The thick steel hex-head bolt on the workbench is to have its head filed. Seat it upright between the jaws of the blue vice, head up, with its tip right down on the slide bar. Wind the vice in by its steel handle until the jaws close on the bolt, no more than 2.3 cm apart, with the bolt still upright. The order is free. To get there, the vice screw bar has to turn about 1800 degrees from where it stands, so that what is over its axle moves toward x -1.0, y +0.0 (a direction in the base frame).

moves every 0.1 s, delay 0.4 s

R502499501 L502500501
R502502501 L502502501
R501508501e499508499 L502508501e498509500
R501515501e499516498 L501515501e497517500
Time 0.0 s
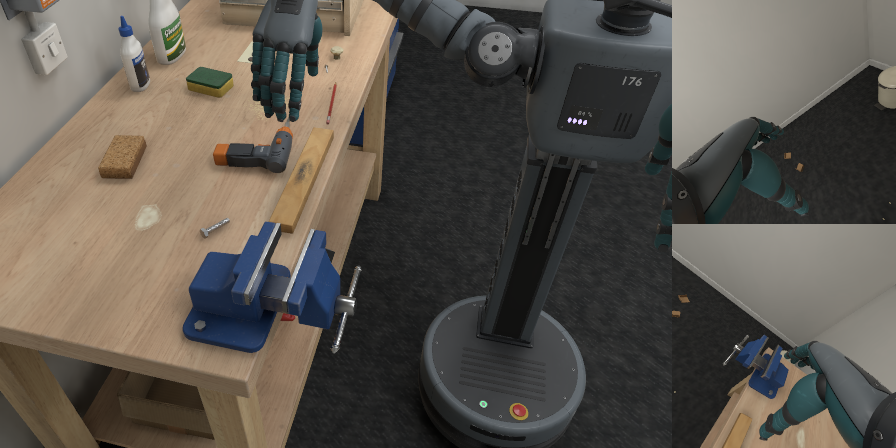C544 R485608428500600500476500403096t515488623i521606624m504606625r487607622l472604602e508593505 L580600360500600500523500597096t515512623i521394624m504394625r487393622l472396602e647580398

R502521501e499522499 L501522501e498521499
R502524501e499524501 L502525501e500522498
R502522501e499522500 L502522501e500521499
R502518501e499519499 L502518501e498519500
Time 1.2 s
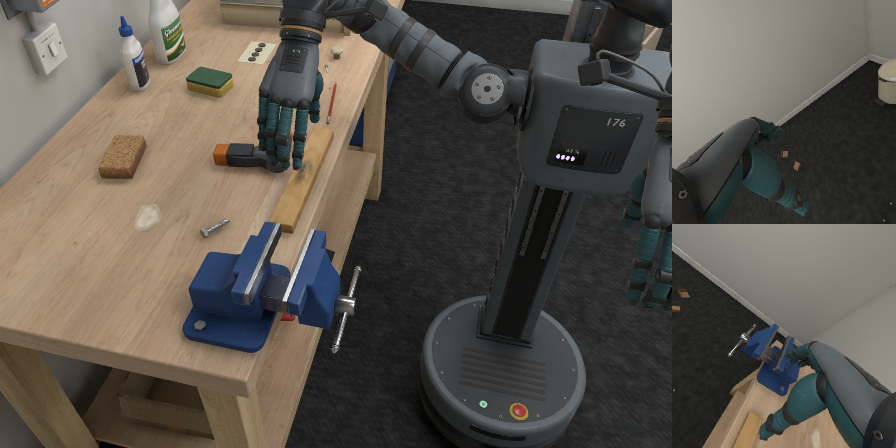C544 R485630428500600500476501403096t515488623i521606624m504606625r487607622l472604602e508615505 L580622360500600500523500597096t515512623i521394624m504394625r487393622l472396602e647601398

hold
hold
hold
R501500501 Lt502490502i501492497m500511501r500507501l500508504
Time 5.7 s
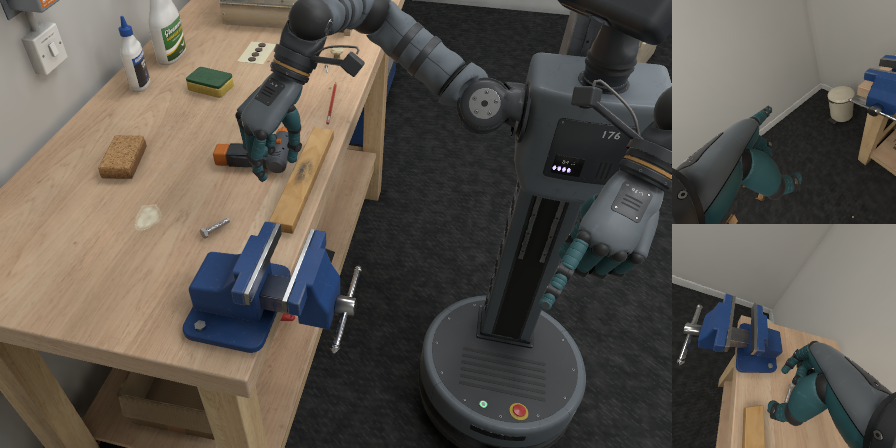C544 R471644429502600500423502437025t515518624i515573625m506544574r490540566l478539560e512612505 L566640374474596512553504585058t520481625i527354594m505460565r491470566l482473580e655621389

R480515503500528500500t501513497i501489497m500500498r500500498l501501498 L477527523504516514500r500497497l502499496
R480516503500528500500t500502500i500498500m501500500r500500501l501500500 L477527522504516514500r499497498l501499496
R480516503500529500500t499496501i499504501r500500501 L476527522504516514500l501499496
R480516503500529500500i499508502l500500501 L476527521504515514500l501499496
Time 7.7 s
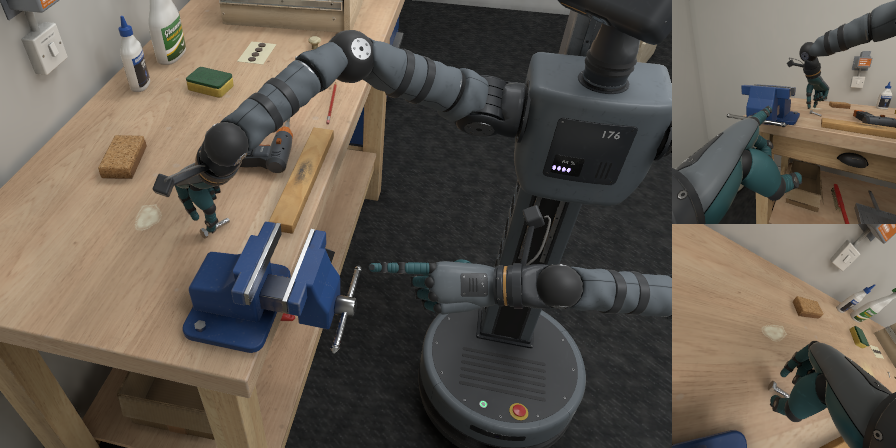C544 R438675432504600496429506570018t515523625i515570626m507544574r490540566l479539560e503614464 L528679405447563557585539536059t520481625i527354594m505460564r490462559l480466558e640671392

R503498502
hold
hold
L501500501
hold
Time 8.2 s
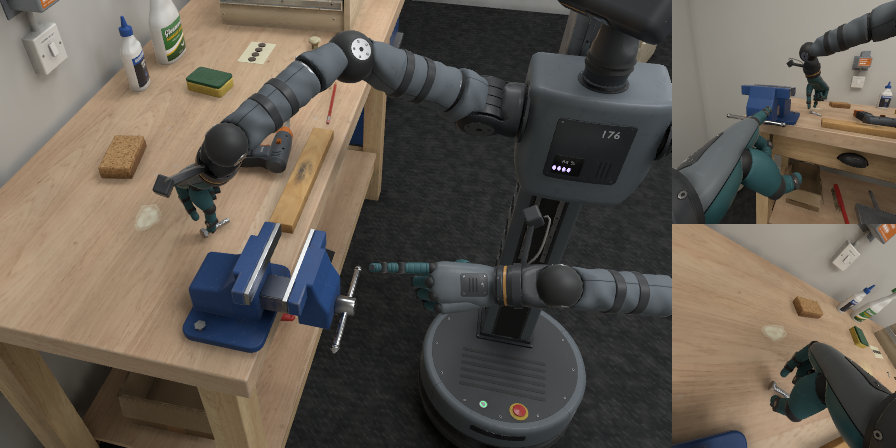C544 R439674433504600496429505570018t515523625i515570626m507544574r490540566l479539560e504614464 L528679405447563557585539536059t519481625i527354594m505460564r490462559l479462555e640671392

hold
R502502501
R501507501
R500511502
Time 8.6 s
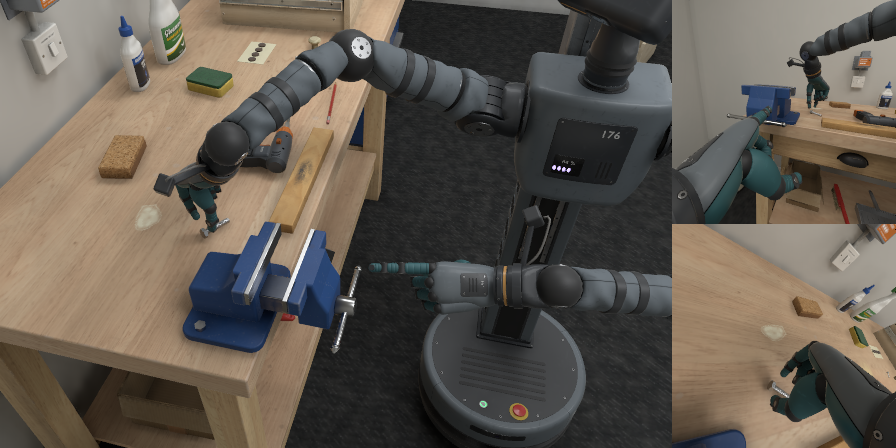C544 R439674433504600496429505570018t515523625i515570626m507544574r490540566l479539560e504614464 L528679405447563557585539536059t520481625i527354594m505460564r490462559l479462555e640672392

R500513502
R500511501
R501507501
hold
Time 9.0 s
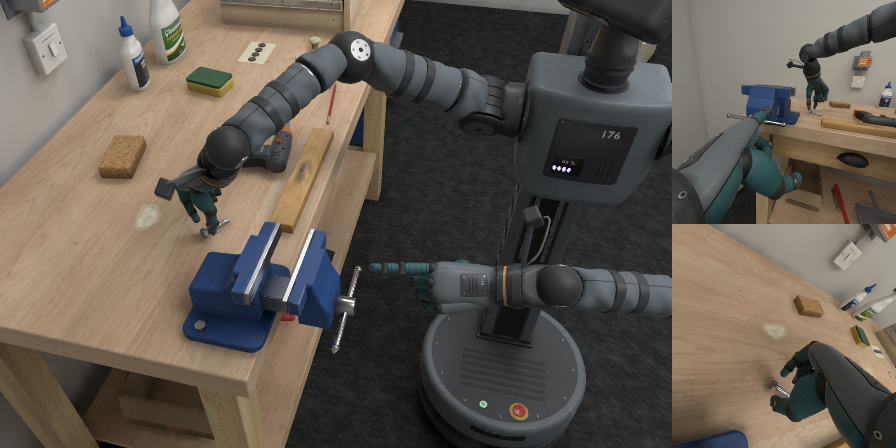C544 R438677433504600496429505570018t515523625i515570626m507544574r490540566l479539560e503615464 L528679405447563557585539536059t519481625i527354594m505460564r490462559l479462555e640672392

hold
hold
hold
hold
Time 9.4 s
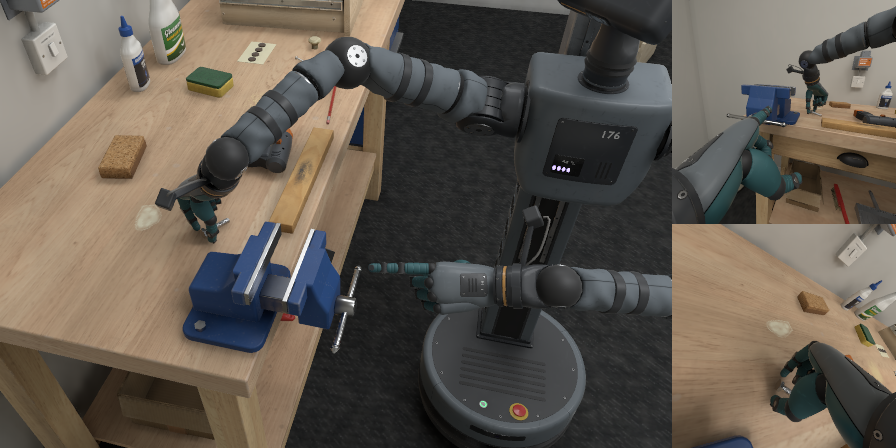C544 R438681433504600496429505570018t515523625i515570626m507544574r490540566l479539560e502616464 L528679405447563557585539536059t520481625i527354594m505460564r490462559l479462555e640672392

Rt501507500i500495500
hold
Rt500507500i500494500
R502500501t500505500i500494500
Rt500505500i501494500
Rt500503500i501493500
Rt500506498i501493498
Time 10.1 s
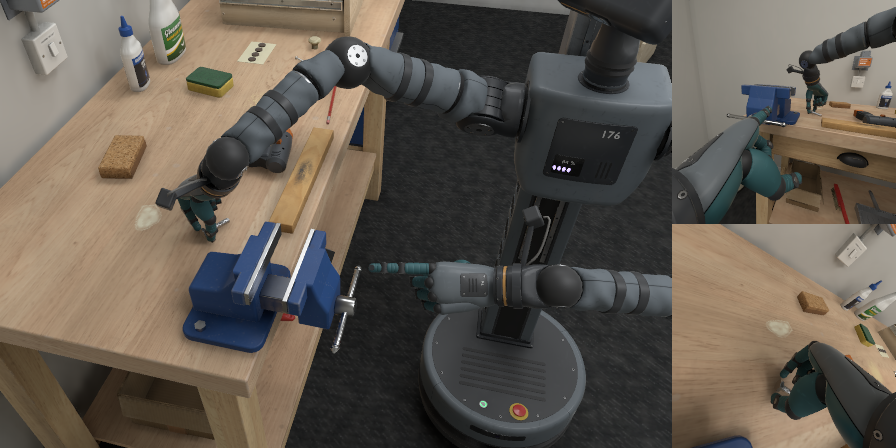C544 R438681433504600496429505570011t515529625i515566626m507544574r490540566l479539560e502616464 L528679405447563557585539536059t520481625i527354594m505460564r490462559l479462555e640672392

Rt501513495i502486495m500500497r500500497l500500498
Rt502520493i503481492l501500497
Rt502519493m500500497r500500497
Rt502519493m500500497r500500497l501501497
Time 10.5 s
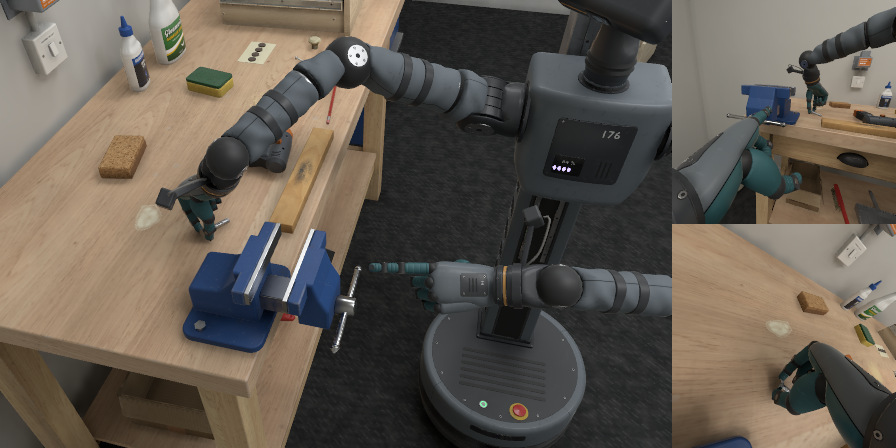C544 R438681433503600496429505570007t515532625i516563627m507544574r490540566l479539560e502617464 L528679405447563557585539536059t520481625i527354594m505460564r490462559l479462555e640672392

Ri503484494m500500497r500500497
Rm500500497r500500497l500500498
Rm500500497r500500497l500500498
hold
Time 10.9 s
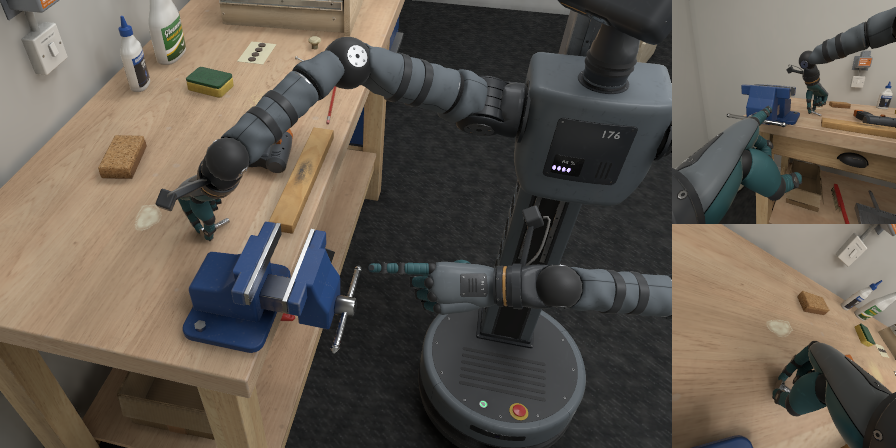C544 R438681433504600496429505570004t515533624i516560625m507544570r490540562l479539556e502617464 L528679405447563557585539536059t520481625i527354594m505460564r490462559l479462555e640672392

Ri502483494m500500497r500501498l500501498
hold
Rm500500497r500501498l500501498
hold
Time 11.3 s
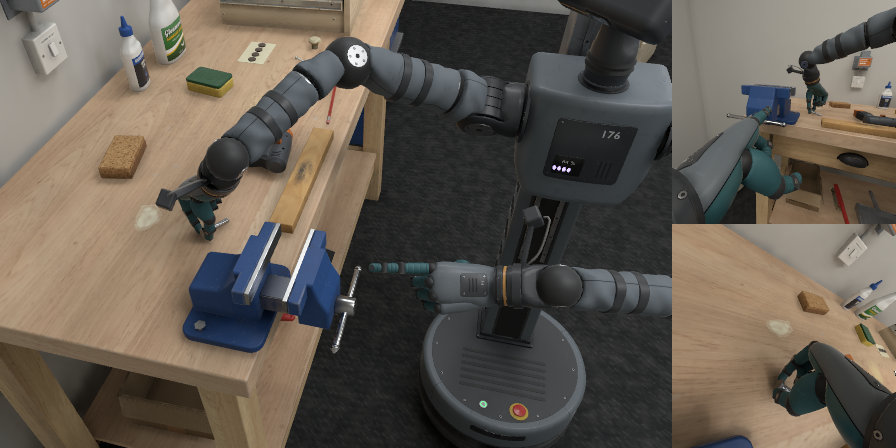C544 R438681433504600496429505570003t515534624i516560625m507544567r490540559l479540554e502617464 L528679405447563557585539536059t520481625i527354594m505460564r490462559l479462555e640672392

hold
Rm499501499r499502499l500501500
Rt502516495i503484495
R502498502t502512496i502489496
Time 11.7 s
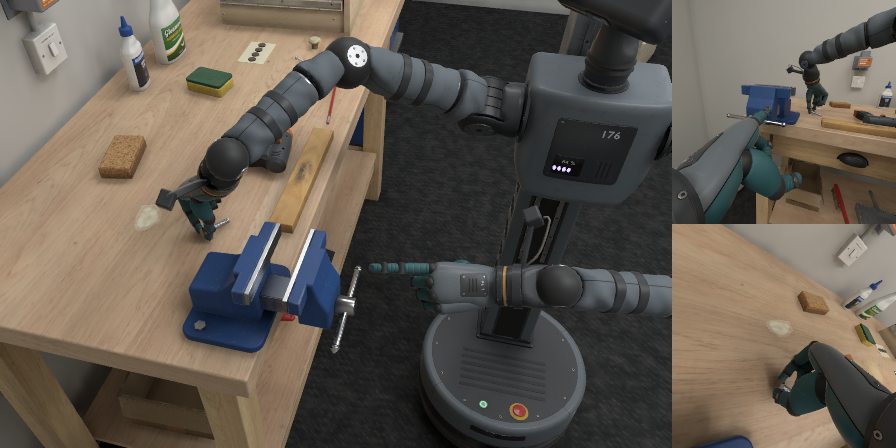C544 R438681433504600496429505570003t515534624i516560625m507544563r491541556l478541551e502617464 L528679405447563557585539536059t520481625i527354594m505460564r490462559l479462555e640672392

R503496502t501510497i501491497
R504493502t501508498i501493498
R505491502t501506498i501494498m500500501
R505490502t501506499i501495499m500500502r500500501l501499501
R505489502t500505499i500496499m500499503r500499502
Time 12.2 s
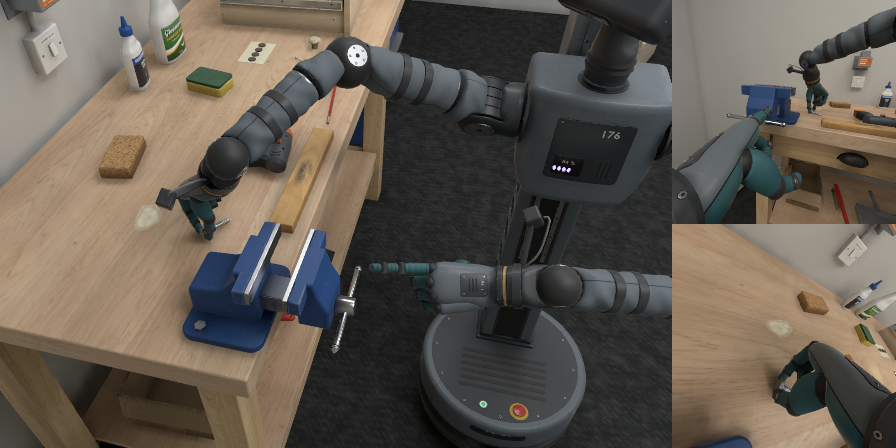C544 R438681433504600496429505570005t516533624i516561625m506545562r490543556l478542551e502616464 L528679405447563557585539536059t519481625i527354594m505460564r490462559l479462555e640672392

R506488503502498499500t500505499m500499503r500499503l501499502
R508487503505496497500t500504499m500499503l500499502
R509485502508493495500i500496499r500500502l500499502
R510484502510491493500m500500502r500500502
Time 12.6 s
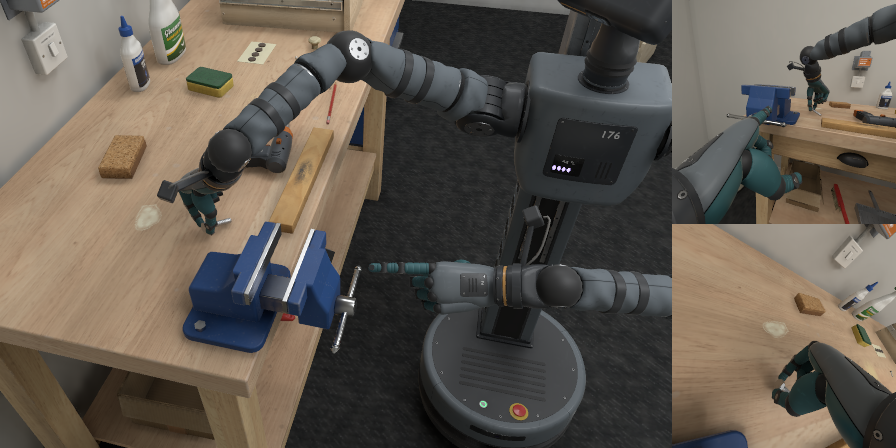C544 R439677433504600496429505570005t516533624i516562626m506545564r490542557l479541552e503614466 L528679405447563557585539536059t520481625i527354594m505460564r490462559l479462555e640672392

R510484502511490492500t500503499m500500502l501500501
R510485502512489492500l501500501
R509488502512489492500
R508491502511489493500m500500501r500499501
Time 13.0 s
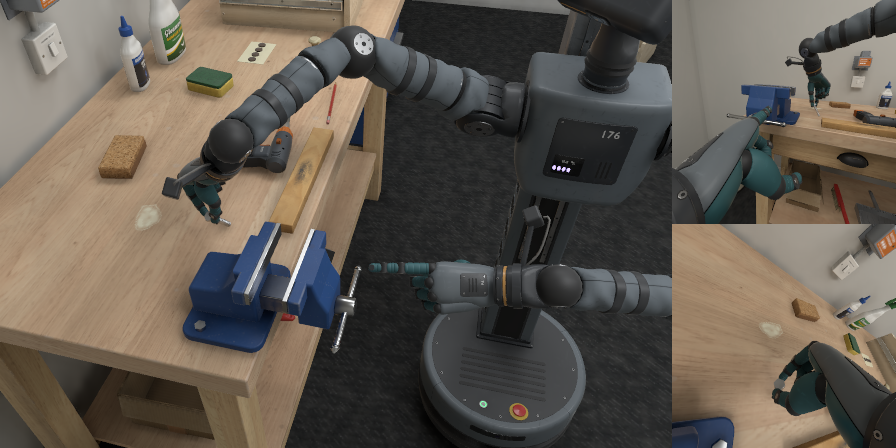C544 R443671434511599508423503563005t516533624i515562626m506544567r490542560l478540554e505612463 L528679405447563557585539536059t520481625i527354594m505460564r490462559l479462555e640672392

R508493501511490493500l500500501
R507493501511490493500
R506494501509492494500m500500501
R505496501506494496500
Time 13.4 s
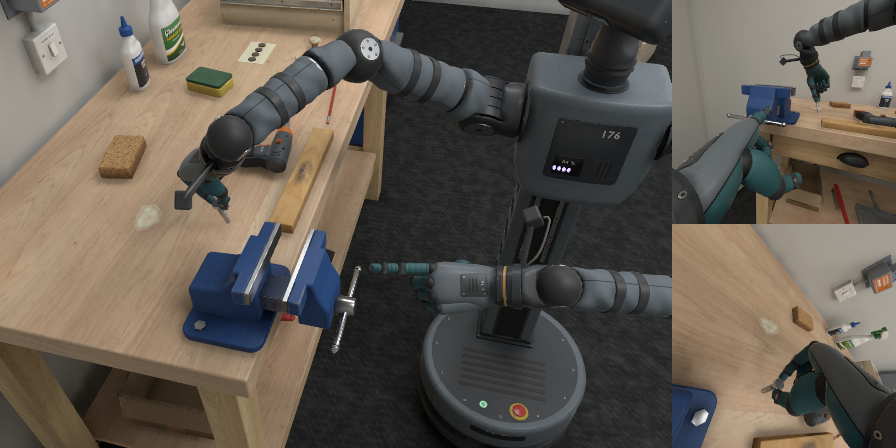C544 R446665435519594528413503550005t516533624i515562626m506543568r490541561l479540555e506611459 L528679405447563557585539536059t520481625i527354594m505460564r490462559l479462555e640672392

R504498502503497498500
hold
hold
hold
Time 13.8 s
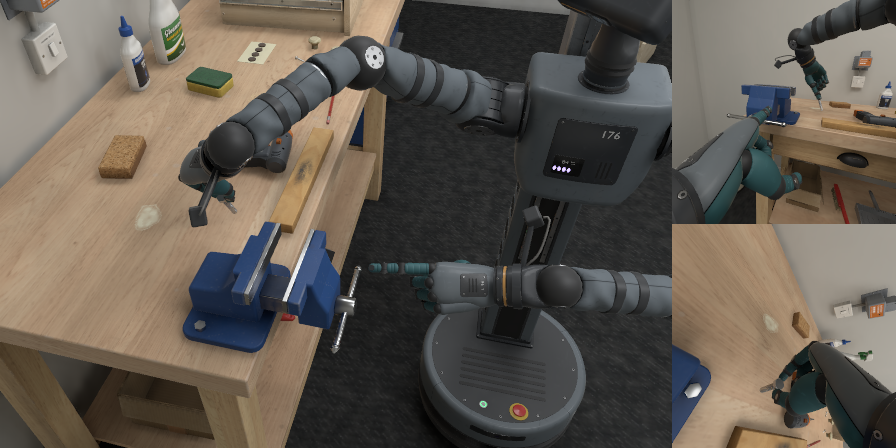C544 R448663436523587543408505539005t516533624i515562626m506543569r490541562l479540556e507612454 L528679405447563557585539536059t519481625i527354594m505460564r490462559l479462555e640671392

hold
R504495498499497500500
R506490495498492500500t500507498i501493498
R510483490496486499500t500512497i502489497m500501498r500501498l500500498
R513476485494481498500i502488496m500500497r500500497
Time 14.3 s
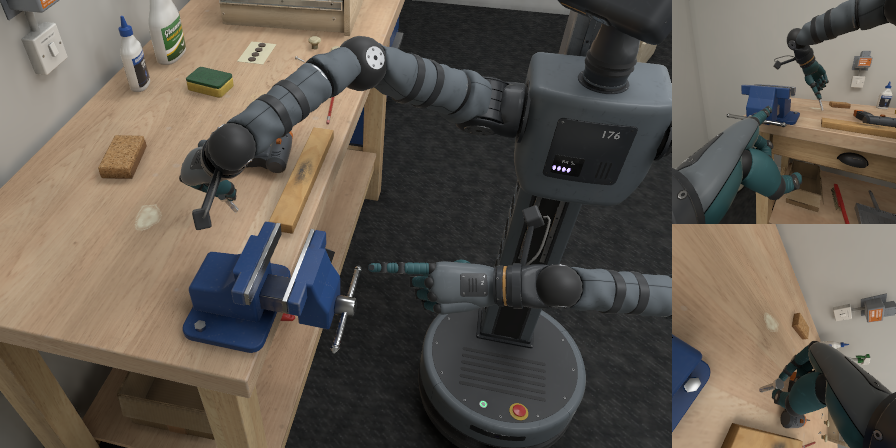C544 R449663436523586544408505539005t516533624i515562626m506543570r490541562l479540556e507612454 L528679405447563557585539536059t520481625i527354594m505460564r490462559l479462555e640671392

R516471481492477498500m500500497r500500497l501501498e509482518
R517469480492474498500m500500497r500501497l501501498e509484519
R517467480492473498500m500500497r500501498l500501498
R517468479491473498500
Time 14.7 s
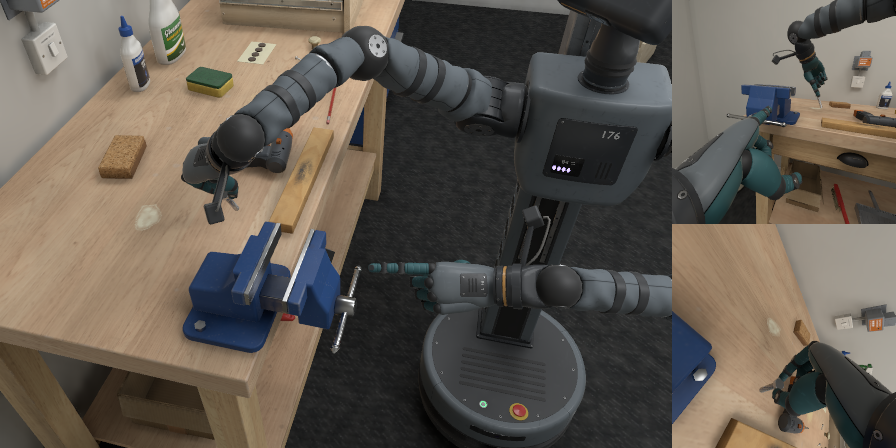C544 R451657432518588544403508523004t515534624i516561626m506544568r490541561l478540555e509606460 L528679405447563557585539536059t519481625i527354594m505460564r490462559l479462555e640672392

R518472478491473497500t501512496m500501498r500501498l500501498
R518476478492473497500
R519483476492473498500
R520490475491473498500
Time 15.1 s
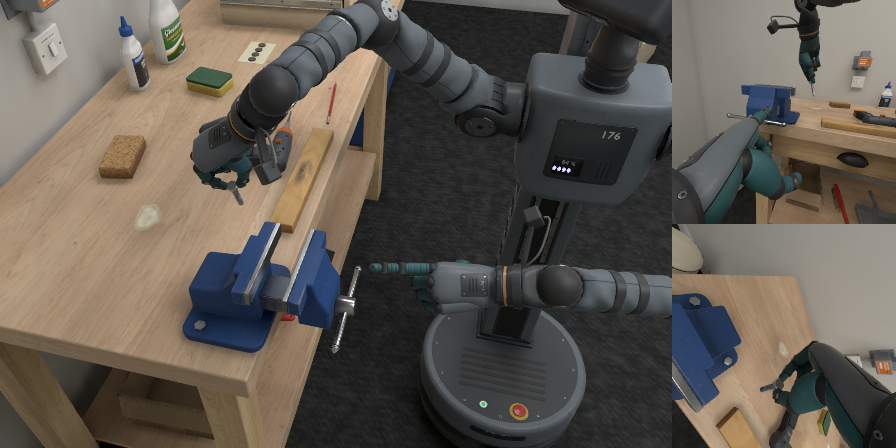C544 R457644422504593537402511482004t515534625i516560625m507544565r490542557l478541552e513600470 L528679405447563557585539536059t520481625i527354594m505460564r490462559l479462555e640672392

R521495474491473497500
R520498473491473497500
R520500472491473498500
R519501474492474498500
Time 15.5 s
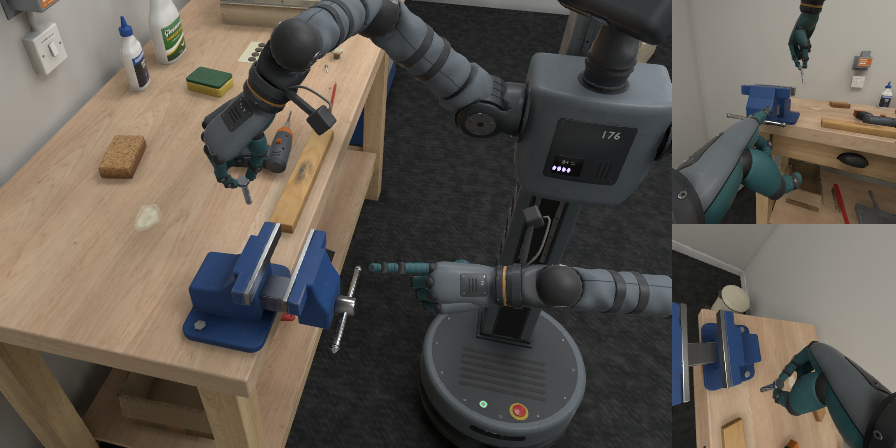C544 R465635411494597524419510442004t515534624i516561625m507545563r490542556l478542551e512601475 L528679405447563557585539536059t519481625i527354594m505460564r490462559l479462555e639672392

R516507479493477498500
R512513484494482498500
R506521491495487499500
R502527497497492499500
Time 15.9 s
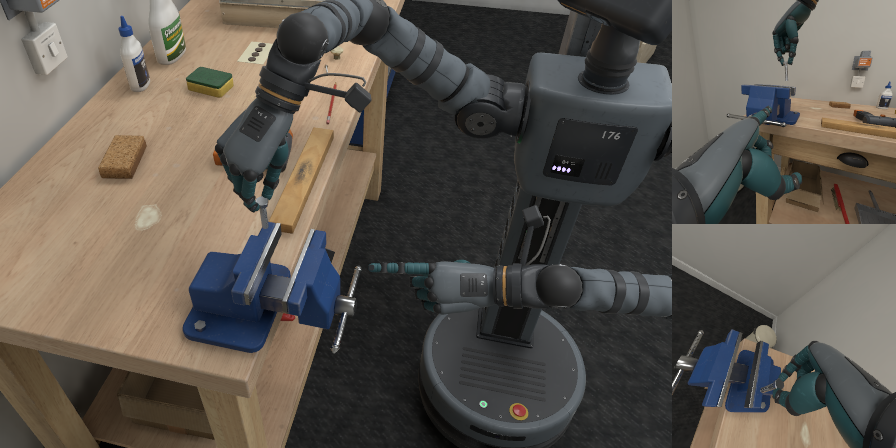C544 R473634398491599508451503413004t515534624i516561625m507545563r490542556l478542551e508606476 L528679405447563557585539536059t520481625i527354594m505460564r490462559l479462555e640672392

R499526501498496499500
R498522502
R499517502
R500512502
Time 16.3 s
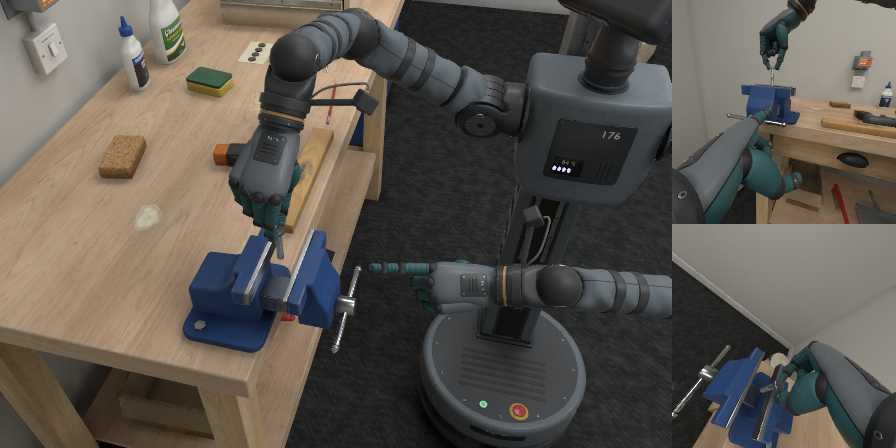C544 R477642391492600499474497403004t515534624i516561625m507545563r490542556l478542551e503614477 L528679405447563557585539536059t519481625i527354594m505460564r490462559l479462555e640672392

R500507502
R501503501
R502501501
hold
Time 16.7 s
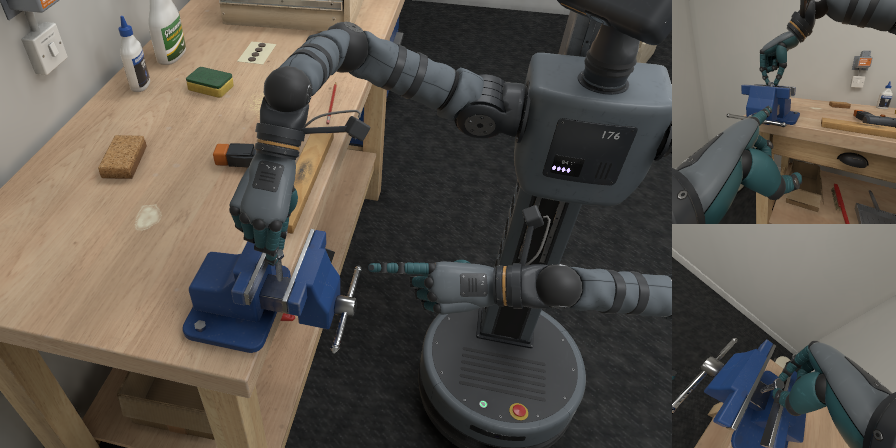C544 R476651391493600497476496403004t515534624i516561625m507545563r490542556l478542551e501618479 L528679405447563557585539536059t520481625i527354594m505460564r490462559l479462555e640672392

hold
hold
R501499501 L497499502
L492500502
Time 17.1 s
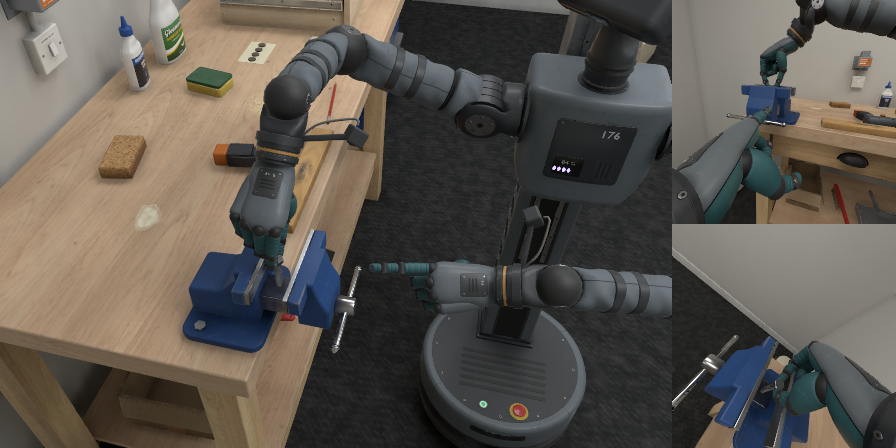C544 R475653391493600497476496403004t515534624i516561625m507545563r490542556l478542551e501619479 L528679405447563557585539536059t519481625i527354594m505460564r490462559l479462555e640672392

R500499502 L487500503
R500499502 L483500504
R500500502 L485500503e483496504
L491500503500501500500e488493501
R501499501 L499505505499502498500e494492499
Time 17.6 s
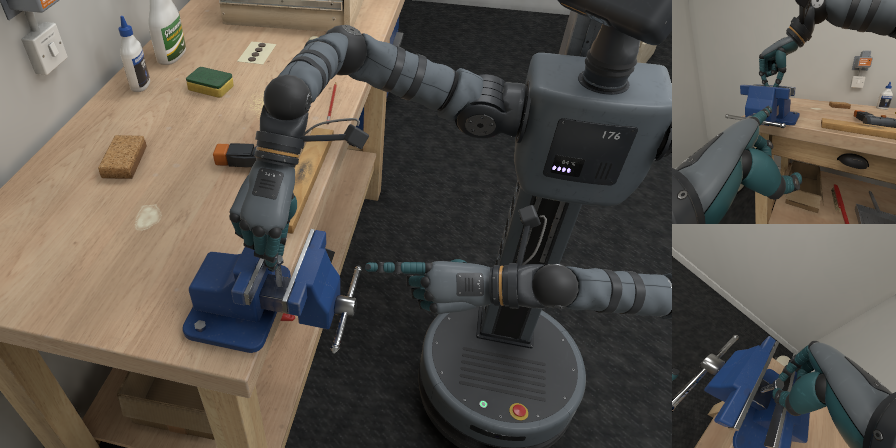C544 R475653391493600497476496403004t515534624i516561625m507545563r490542556l478542551e501619479 L525679405447563557585539536059t519481625i527354594m505460564r490462559l479462555e636671393

R501499501t502511497r499501500 L505512507499502495500e498489496
L507519506499502491500e499486495
L506525503499501488500e495486497
L501528494498497487500
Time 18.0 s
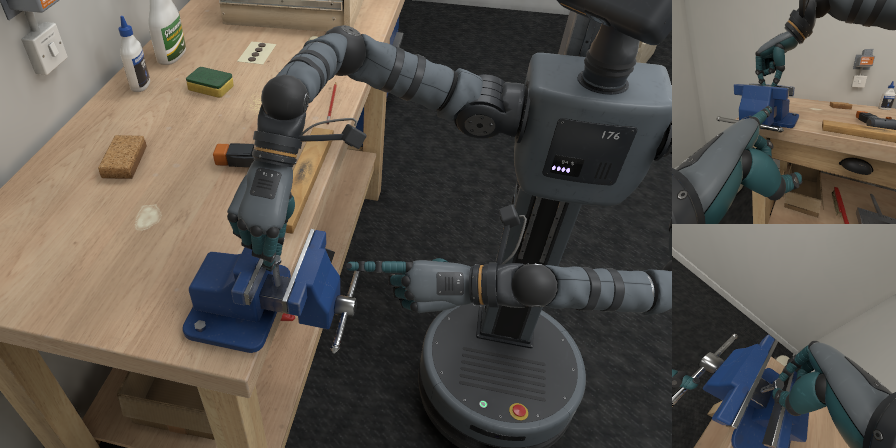C544 R474653391493600497476496403004t515534624i516561625m507545563r490542556l478542551e501619479 L519680406448563558586538535059t520481625i527354594m505460564r490462559l479462555e631669393

L497534485497493486500i494501502
L490529473497488488500i489501502
L484519462497483492500i489500501
L481502457498481500500i489498498
